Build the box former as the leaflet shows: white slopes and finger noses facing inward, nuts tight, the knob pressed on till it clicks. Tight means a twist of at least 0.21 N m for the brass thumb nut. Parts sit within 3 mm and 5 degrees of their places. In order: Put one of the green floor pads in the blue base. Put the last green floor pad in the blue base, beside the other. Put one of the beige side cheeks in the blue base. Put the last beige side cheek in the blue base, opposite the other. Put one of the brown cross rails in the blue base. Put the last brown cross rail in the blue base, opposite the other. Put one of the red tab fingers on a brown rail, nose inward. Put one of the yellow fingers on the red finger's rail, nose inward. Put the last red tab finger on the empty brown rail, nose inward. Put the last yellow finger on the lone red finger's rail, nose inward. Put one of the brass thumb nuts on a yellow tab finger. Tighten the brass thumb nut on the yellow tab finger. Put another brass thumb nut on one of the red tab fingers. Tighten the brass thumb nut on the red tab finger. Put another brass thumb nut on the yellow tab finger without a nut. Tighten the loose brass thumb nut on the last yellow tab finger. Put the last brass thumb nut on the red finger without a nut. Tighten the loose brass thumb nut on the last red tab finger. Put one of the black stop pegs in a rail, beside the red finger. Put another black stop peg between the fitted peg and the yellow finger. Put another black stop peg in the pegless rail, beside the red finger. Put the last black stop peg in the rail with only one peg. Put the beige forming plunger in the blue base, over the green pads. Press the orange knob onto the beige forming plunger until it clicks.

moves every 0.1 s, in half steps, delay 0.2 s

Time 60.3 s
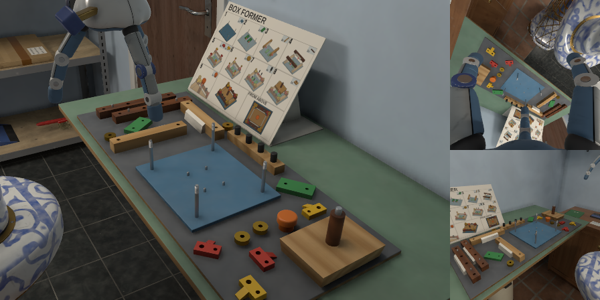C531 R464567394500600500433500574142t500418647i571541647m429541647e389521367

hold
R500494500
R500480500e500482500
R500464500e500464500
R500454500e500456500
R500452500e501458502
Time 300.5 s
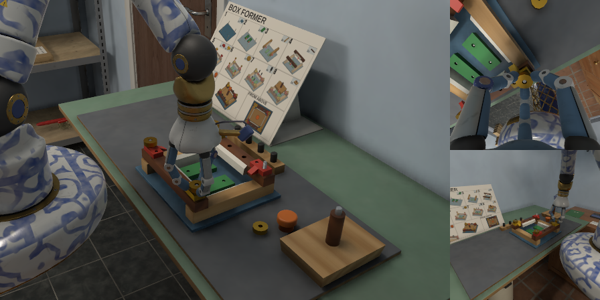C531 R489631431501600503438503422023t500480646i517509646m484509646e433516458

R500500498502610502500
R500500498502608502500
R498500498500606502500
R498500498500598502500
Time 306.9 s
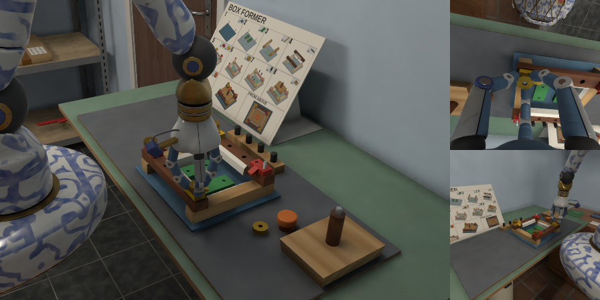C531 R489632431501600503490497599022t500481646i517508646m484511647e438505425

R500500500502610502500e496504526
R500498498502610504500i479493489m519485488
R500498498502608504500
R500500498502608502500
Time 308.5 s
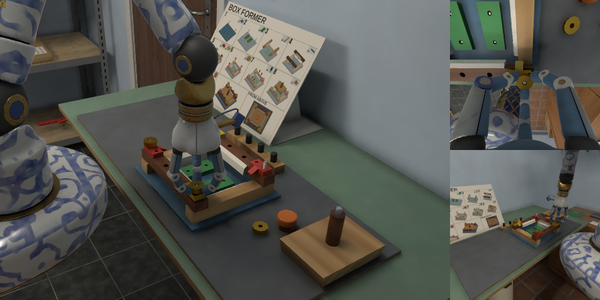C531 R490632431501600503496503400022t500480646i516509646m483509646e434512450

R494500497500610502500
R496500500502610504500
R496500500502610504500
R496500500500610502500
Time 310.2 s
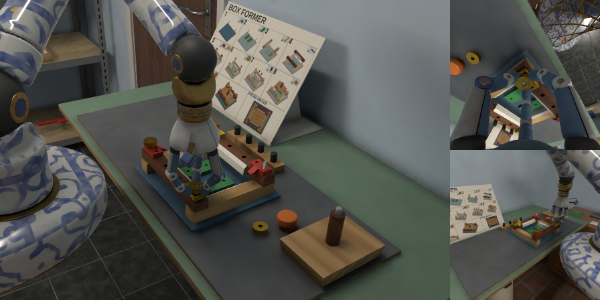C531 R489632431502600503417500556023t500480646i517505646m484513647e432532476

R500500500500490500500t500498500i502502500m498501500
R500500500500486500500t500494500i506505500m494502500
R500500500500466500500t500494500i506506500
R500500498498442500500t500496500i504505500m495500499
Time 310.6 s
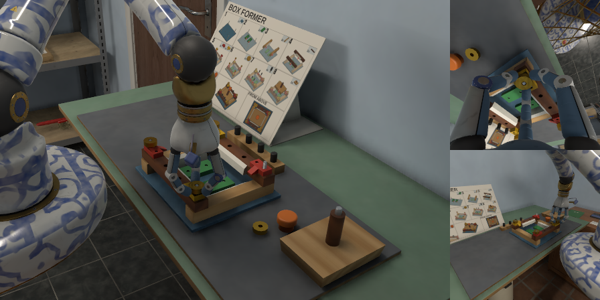C531 R489632431501600503413500550027t500478646i519507646m482514647e433532476

R500500500498422498500i502504500
R500498500500412498500m499499500
R500498500500408498500e501470468
R500500500498408498500
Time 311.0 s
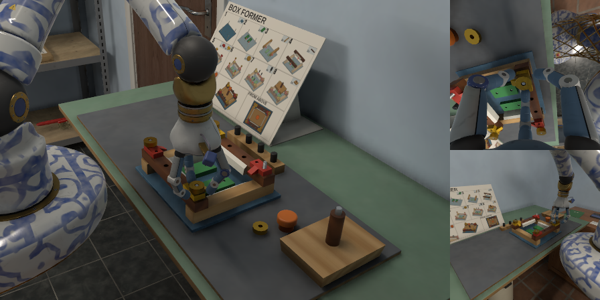C531 R489632431501600502400501503039t500472646i524513646m476514646e433526470

R500500500498408498500
R500498500500408498500
R500500500500418498500
R500500500500432498500
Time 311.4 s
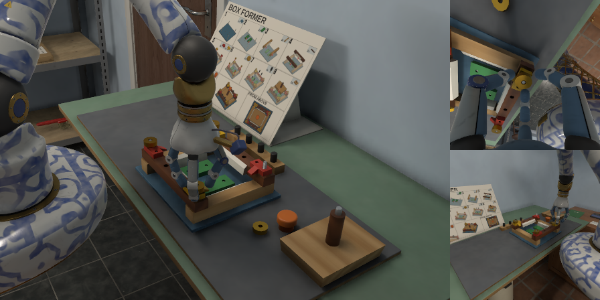C531 R489632431501600502421502438040t500472646i524514646m476514647e433519462

R500498500500458500500
R500498500500486500500
R500500500
hold
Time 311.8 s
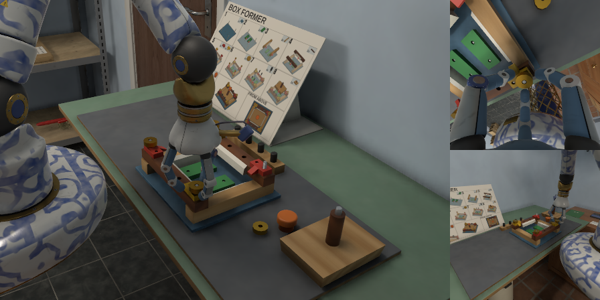C531 R489632431501600503452503412040t500472646i524514646m476514647e433516457

Rt500502501i499500501m503498500
R502498500t500504501i497498501m505497500
R502498502500502500500t500505500i496498500
R502498502500504500500t500506500i495497500m505497500
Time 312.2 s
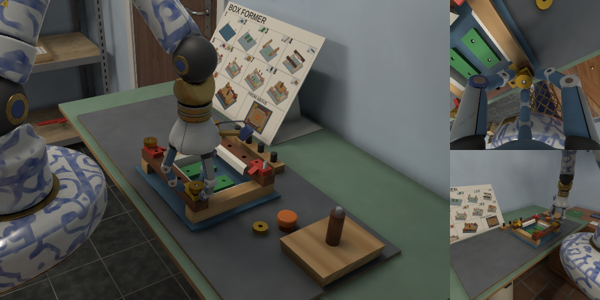C531 R489632431501600503453503412038t500473647i524514647m477513647e433516457

R502498500500508500500t500506500i495497500m505497500
R500500500500536500500t500506500i495498500m505497500e498516522
R500500500500564502500t500501500i495498500m501500500
R500500500500578502500i497499500
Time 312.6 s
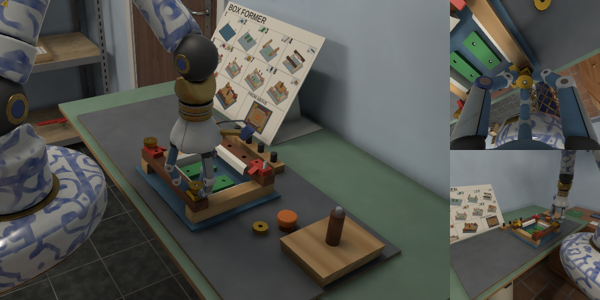C531 R490631431501600503447503415027t500479647i519511647m482511647e433516458

R500500498500576502500t500509496i492495496m509493495
R500500498500546500500t500516493i485491491m517488490
R500500500500516500500t500520490i479489487m522486486
Rt500516493i483493491m518487490
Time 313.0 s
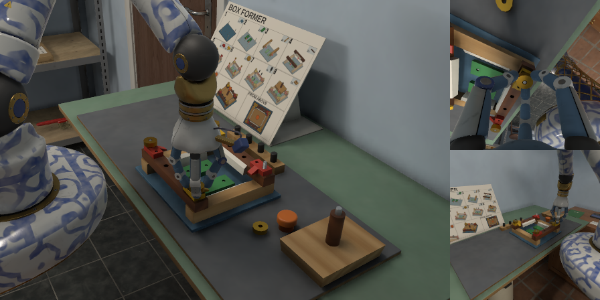C531 R490631431501600502411502454024t500480647i517509647m483511647e433522465

Rt500513494i486495493m515488492
R498498500500500500500
hold
R498498500500508500500t500514494i484495492m515487491
R498498500500522500500t500516493i482494491m517486489
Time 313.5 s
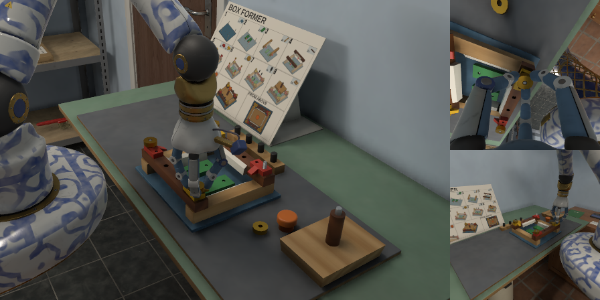C531 R490632431501600502410502457023t500481647i517508646m484511647e433522466

R498498500500532500500t500517492i480493490m519484488
R498498500500534502500t500518491i478494488m519483487
R500498498500528502500i477495489m518482488
R500498498500514500500i476497489m516481488
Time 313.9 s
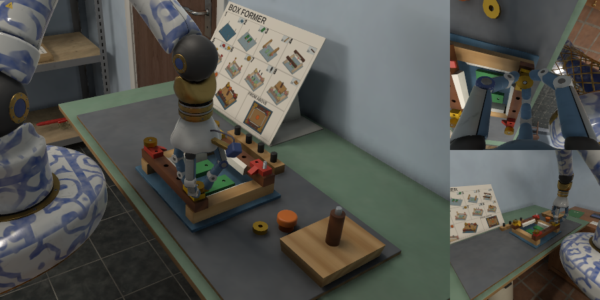C531 R490632431501600502404502472022t500481647i518506646m485512646e432524468

hold
Rt500517492i476499489m516479488
hold
Rt500509496i489497495m509491494
Rt500500499i500499500m501500500
Rt500499500i501500500m499500500
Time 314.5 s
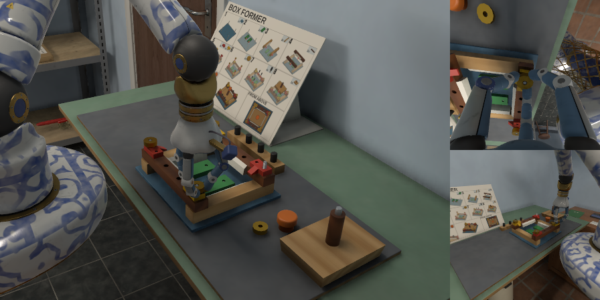C531 R490631431501600502402502481024t500480647i519505646m485514647e433525469

Rt500499500i501501500m498500500
Rt500499500i501502500m498500500
Rt500498500i502502500m498501500
Rt500493500i505506500m493502500
Ri504506500m493500500
Ri502506500
Rt500499500m497499500
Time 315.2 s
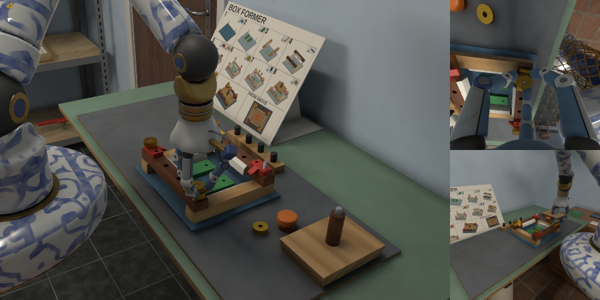C531 R490631431501600502402502481034t500475647i523508646m480516647e432525469

hold
Ri500501500
R500490500m500499499
R502470500500496500500
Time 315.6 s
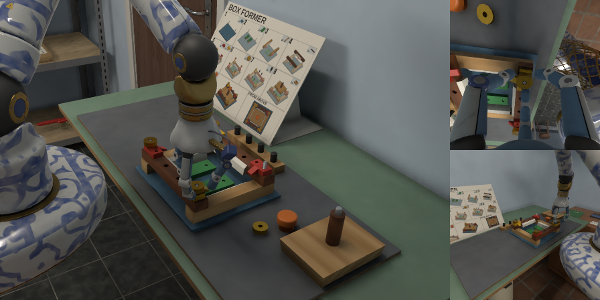C531 R490631431501600502402502481039t500472647i524513646m476515647e432525469

R508460499500480500500m500499500
R516462495500456500500
R527472494500434500500
R531488493498420500500e521480468
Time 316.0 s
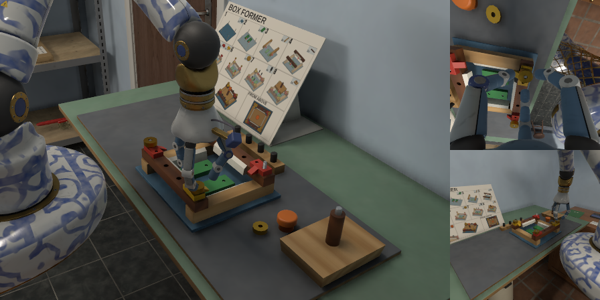C531 R491625431501600502404502471039t500472647i524513646m476514646e430522467

R533500493498414498500e529486468
R533506493500414498500
R533506491500414498500
R533508491498414498500
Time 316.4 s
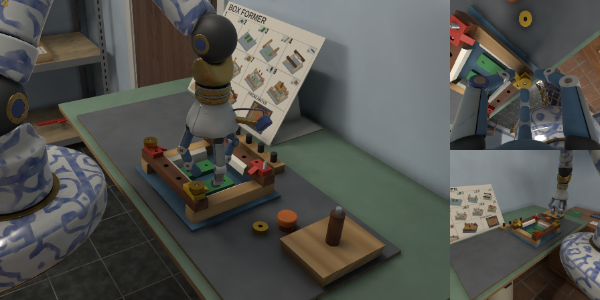C531 R498623429500600502444502417039t500472647i524513646m476514647e436517458

R533514493498416498500
R533518493498414498500
R533520493500414500500
R533520493500416500500e538510479
